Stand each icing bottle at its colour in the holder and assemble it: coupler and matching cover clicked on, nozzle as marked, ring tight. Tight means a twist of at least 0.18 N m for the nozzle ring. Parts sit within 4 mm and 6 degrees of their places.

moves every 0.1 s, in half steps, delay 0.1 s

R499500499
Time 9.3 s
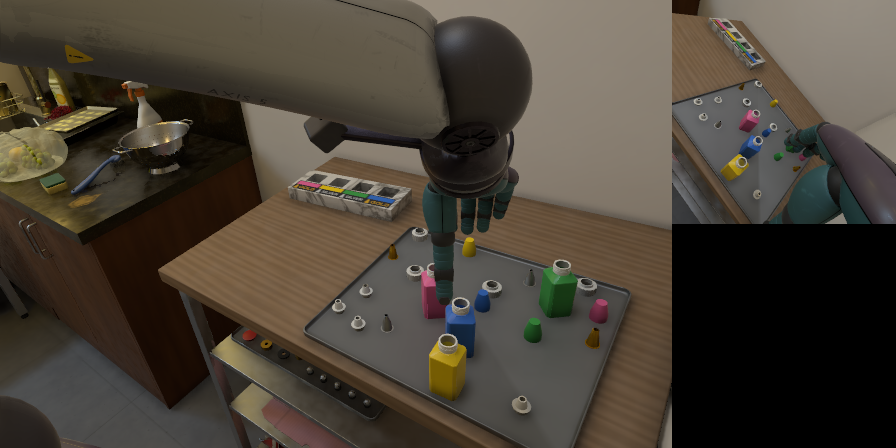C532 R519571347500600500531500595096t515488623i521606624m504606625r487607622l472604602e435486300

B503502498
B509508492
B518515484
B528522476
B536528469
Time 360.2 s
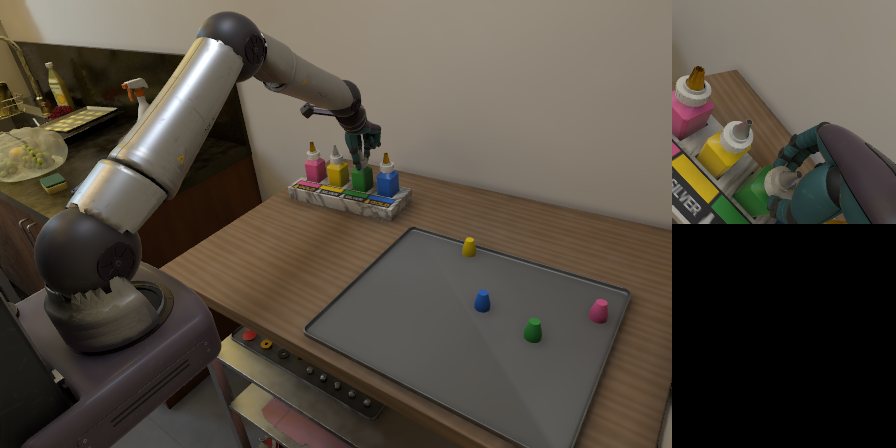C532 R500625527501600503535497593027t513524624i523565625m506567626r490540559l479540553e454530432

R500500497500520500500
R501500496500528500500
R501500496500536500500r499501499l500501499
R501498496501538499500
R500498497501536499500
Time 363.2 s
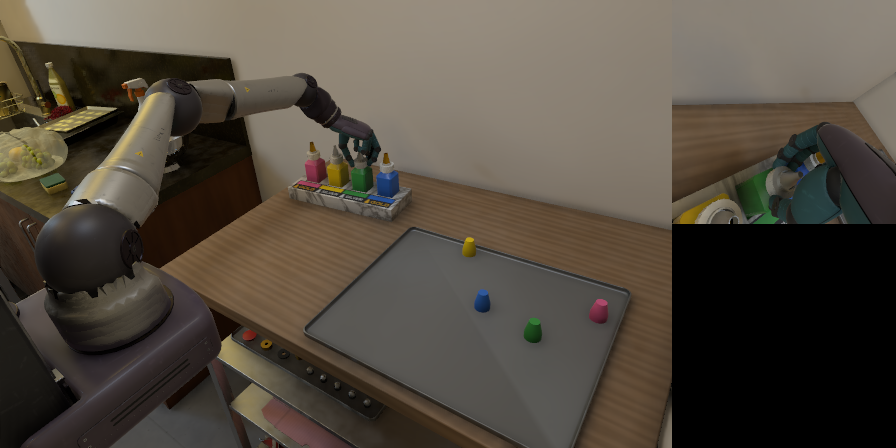C532 R500626528504600500600496504025t512526623i524564625m505567626r490543556l478541551e420557453

hold
hold
hold
Rt508516496i498493498m499490496
Rt499500500i500499500m500499500
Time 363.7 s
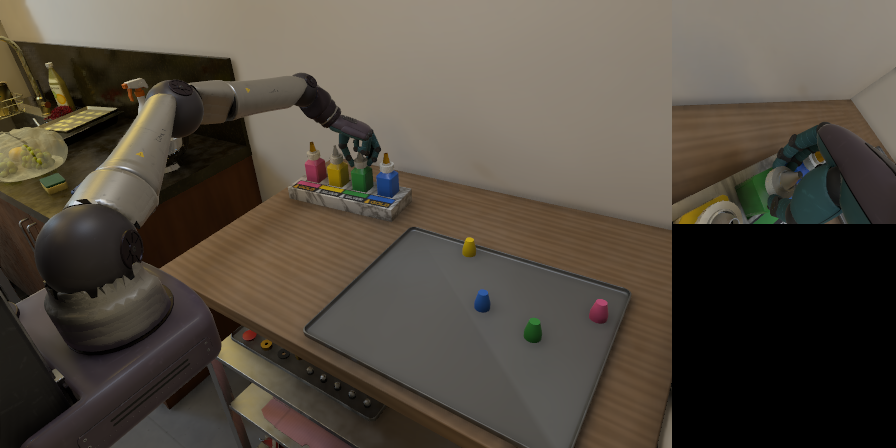C532 R500626527504600500600496503026t513525624i524564625m506568626r490543556l478541551e420557453

Rt500498500i500502500m500502500
Rt500496500i500504500m500504500
Rt502491500i500511500m500510500r500499502l500499501
Rt502491500i500512500m500509499r500500504l501497503
Rt502495500i499509500m500505499r500499505l500498505
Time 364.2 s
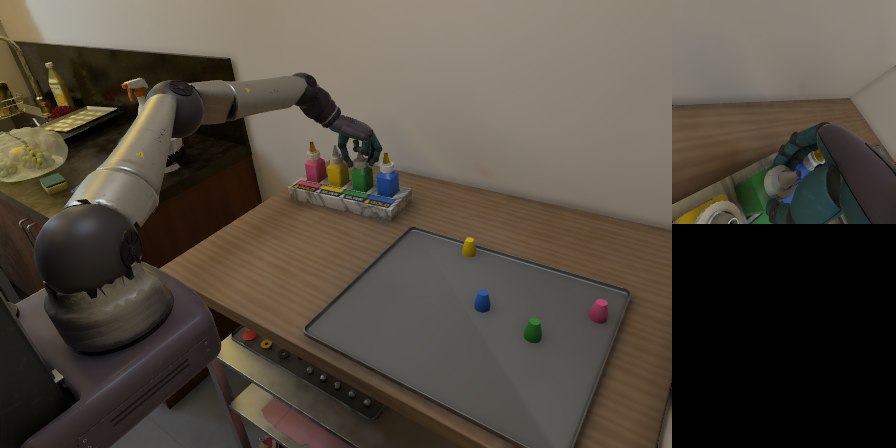C532 R500626527504600500600496501044t513516624i525575625m506577626r490542558l478540552e420557453

Ri499503500r500499503
Rt501501500i499499500r500497504l500500502
Ri500499500r500498504l501500502
hold
Rr500500502l500500502
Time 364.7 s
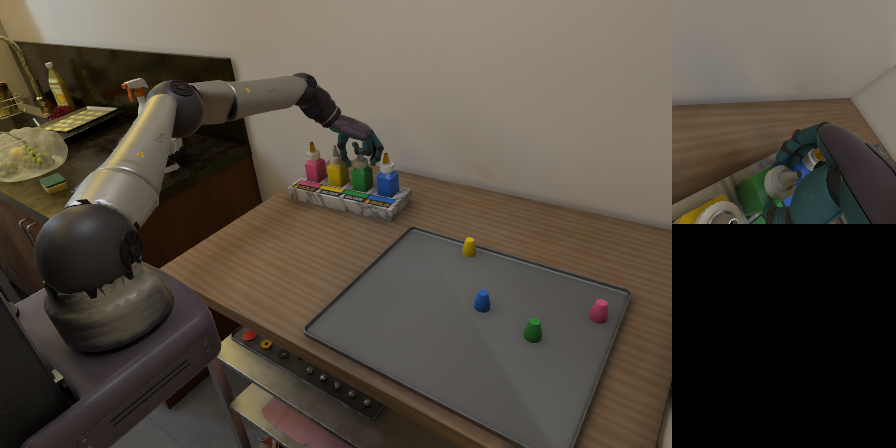C532 R500626527504600500600496501047t515516624i524577625m506578625r490540565l479539558e420557453

Rr500500502l500500502
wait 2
R501486496500488500500t500494500i500506500m500505500l500500501
R501474496500476500500
R503468494500464500500
R506470491501458499500
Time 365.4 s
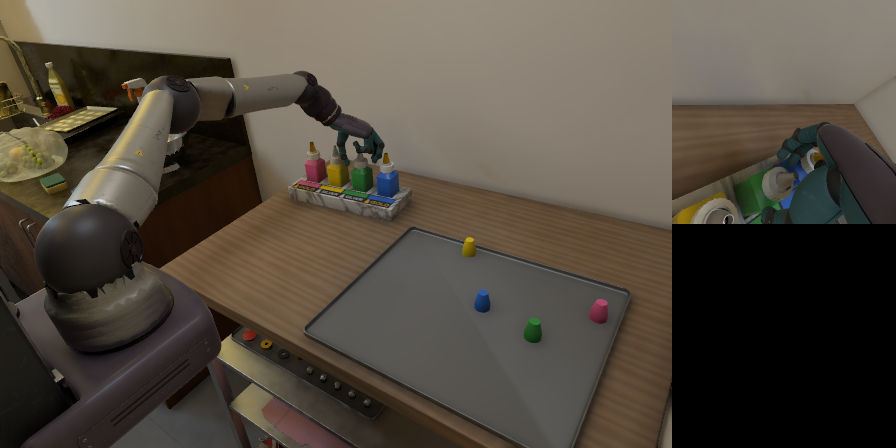C532 R501623527504600500599496512057t515511624i524583625m506582625r490540566l478539560e418553452

R510476490501454499500
R513478487500452500500
R517482486500452500500
R518484484500452500500
R520486483501452501500
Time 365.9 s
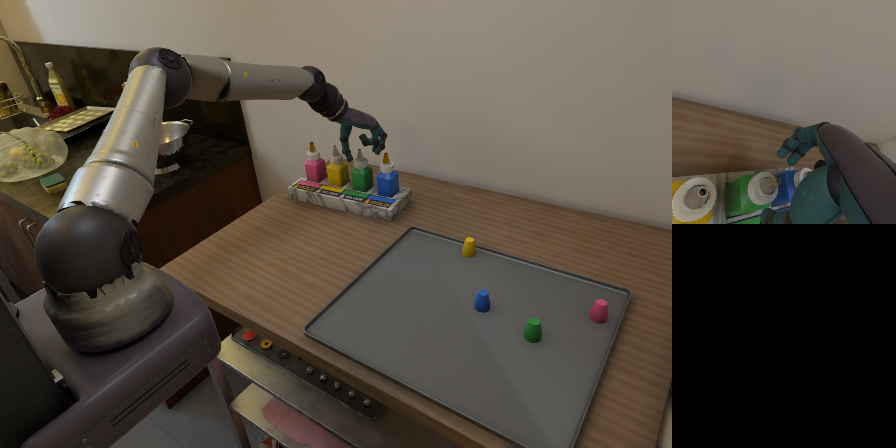C532 R503619525503600501590497543058t515510624i524583625m506583625r490540566l478539560e421540448

R518486484501452501500
R520486483500452500500
R520486486501452499500
R520488486501452499500
R521488484501452501500
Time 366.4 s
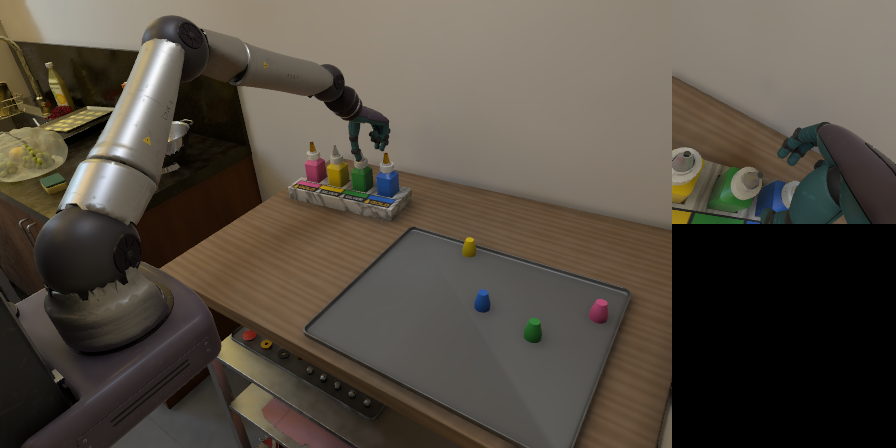C532 R507617523503600502571497571058t515510624i524583625m506583625r490540566l478539560e435529440

R520488483501452501500
R521486484501452501500
R520488483500452500500
R521486484501452499500
R521488484503452500500
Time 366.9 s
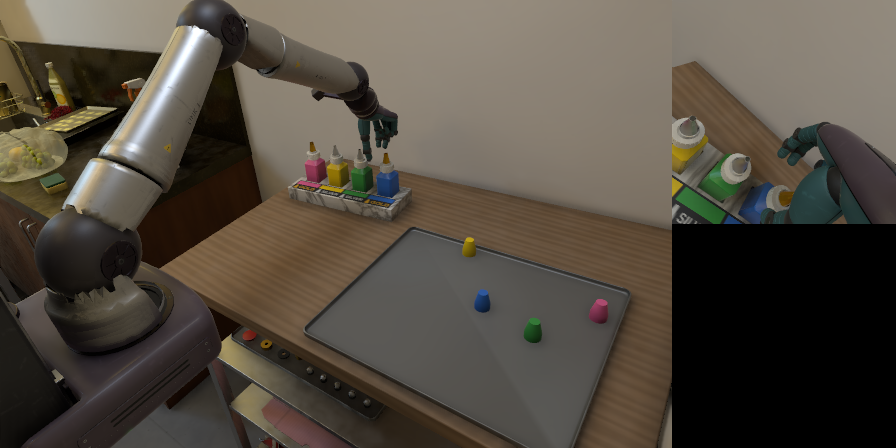C532 R511615520502600502544497590058t515510624i524583625m506583625r490540566l478539560e453525429

R522488483501452501500
R524488481501454501500
R525486480501458501500
R520490486501472501500
R513492490
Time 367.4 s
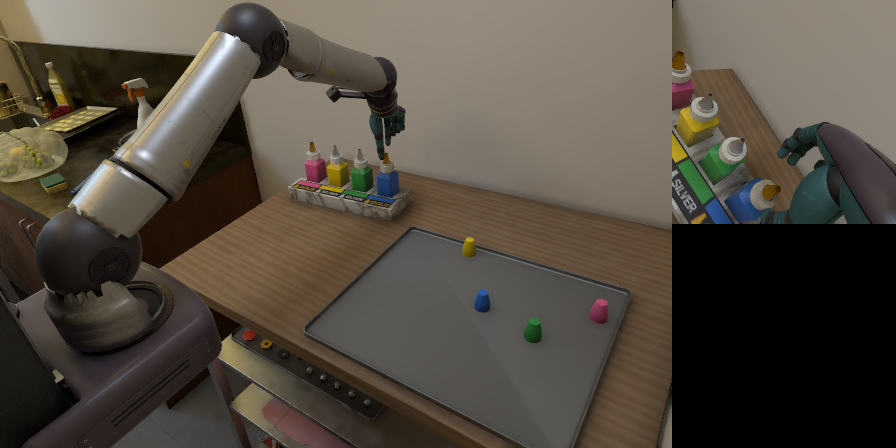C532 R516613517501600503515497599058t515510624i524583625m506583625r490540566l478539560e466529421

R504496496500494500500
hold
hold
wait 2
R499512496t500506500i500495500m500495500
R496528496
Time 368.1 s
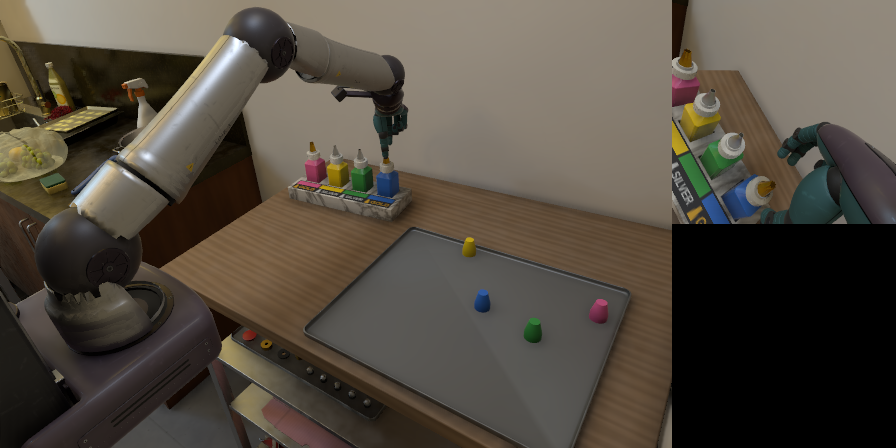C532 R516613517501600503513497599058t515510624i524583625m506583625r490540566l478539560e467529421

R496542496i500495500
R497548497t500504500i500495500m500495500
R499548496t500504500i500495500
R500544497i500495500m500496500
R500532497t500503500i500495500m500496500
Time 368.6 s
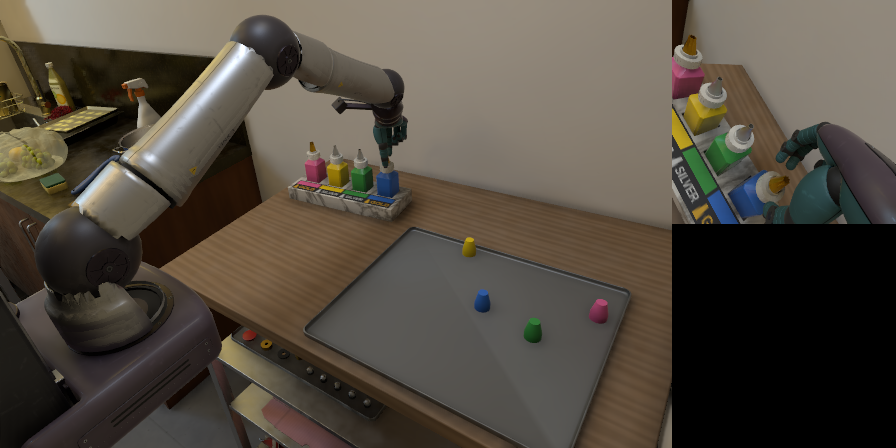C532 R516622517500600503513497599042t515518624i524575625m506575625r490540566l478539560e469533422

R500520497t500503500i500495500m500496500
R500512497t500503500i500495500m500496500
Rt500503500i500495500m500496500
Rt500503500i500495500m500496500
Rt500503500i500495500m500496500
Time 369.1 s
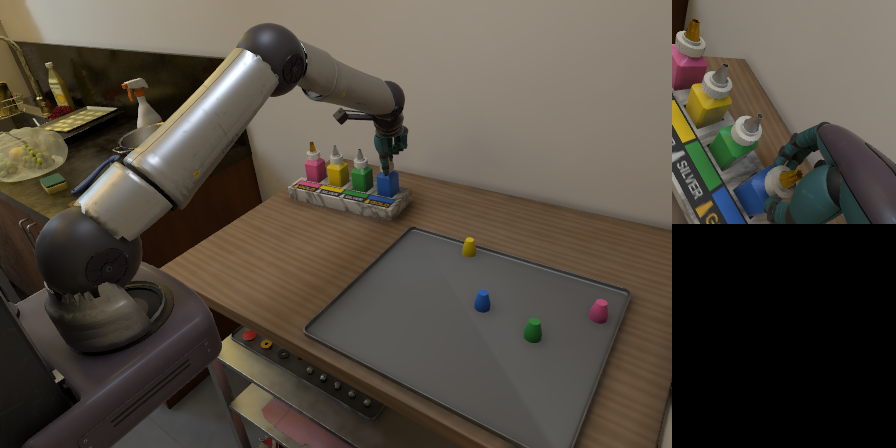C532 R516626517501600503513497599031t515522624i524567625m506569625r490540566l478539560e470535422

Rt500499500i500499500m501500500
R499498496500502500500t501511498i499495498m500495498r500500498l501500499
R499498496500514500500t502523494i498489496m500490496r500500497l501500497
R500498497500530500500t503532489i498485495m499485494
R499498499500542500500t503530490i498485495r500500497l501500497
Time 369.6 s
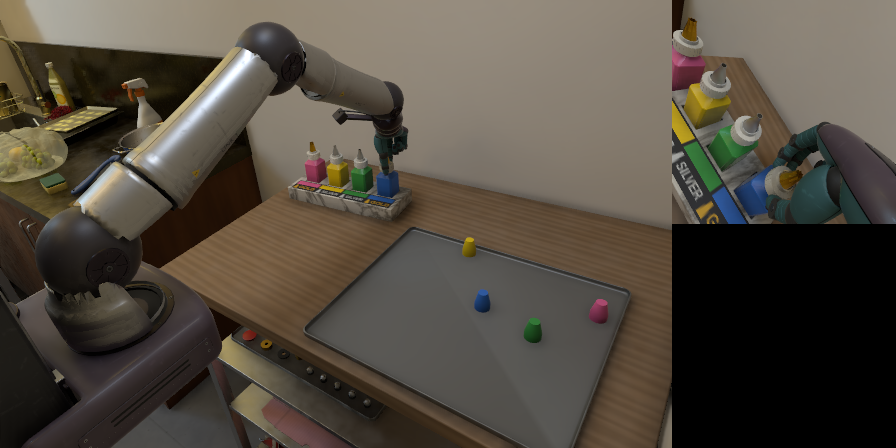C532 R516626516501600503519497598026t514525624i524565625m506567625r490540564l479539557e468534423

R499498499501548499500t504530490i497483495m499484494r500500497l501500497
R500498497501550499500r500500497
R500498497501550499500t507530490r500500497l500500498
R501498496500550500500r500500497l500500498
R501498496500550500500t509530489
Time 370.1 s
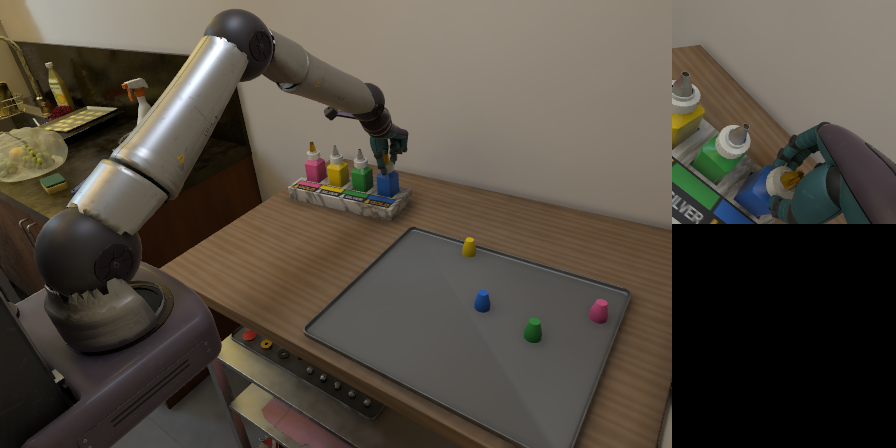C532 R515626517502600503550497586026t511525624i524564625m506568625r491540559l479539554e456530431

R501498496500544500500
R501498496501538499500r499501498l500501499
R500498497501534499500
R500498497499532499500
R500498497499530499500t509530489r500502499l500501499
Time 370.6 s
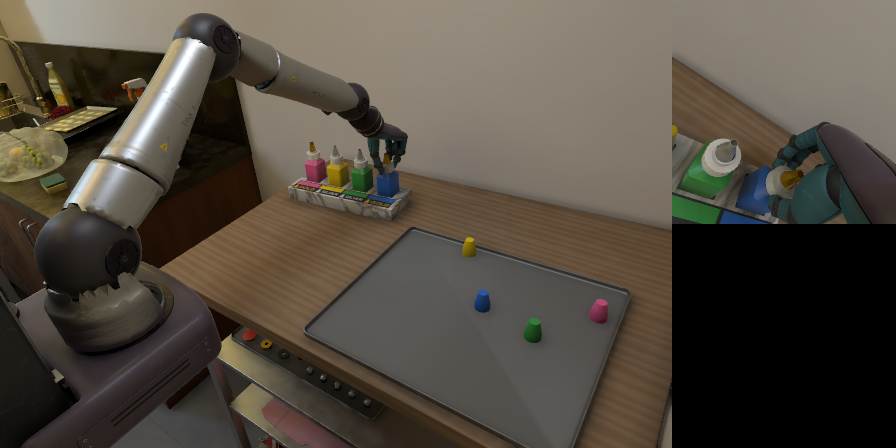C532 R516626517502600503571496570026t512526624i524565625m506568625r490540557l479540552e442532439

R500498497499530499500
R501496496500530500500
R501496496500530500500t511530489m499483493r500502499l500501499
R501498496500530500500
R501498496500532500500
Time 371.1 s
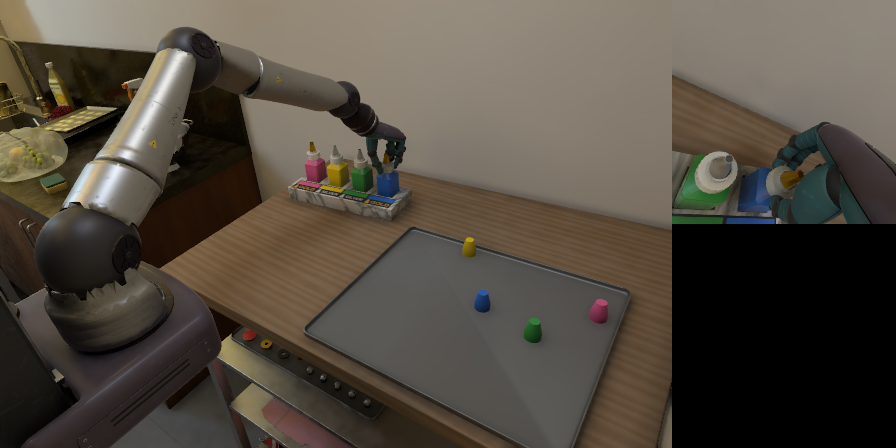C532 R516626517503600502584497555026t511526624i524565625m506568625r490543556l478542551e433537444

R501498496500532500500e458544526
R500498497500532500500t513530489i497483494
R500498497500530500500
R500498497500532500500
R499498496500532500500
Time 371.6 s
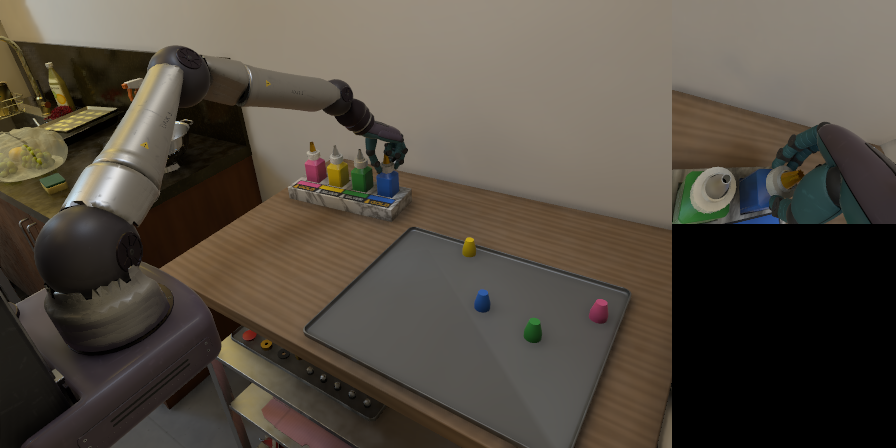C532 R516626517503600502593497537025t511526624i525564625m506568625r490543556l478542550e427544448

R500498494499532499500t514530489
R500498494499532499500
R501498496500532500500t516530489
R501498496500532500500
R500498494500532500500
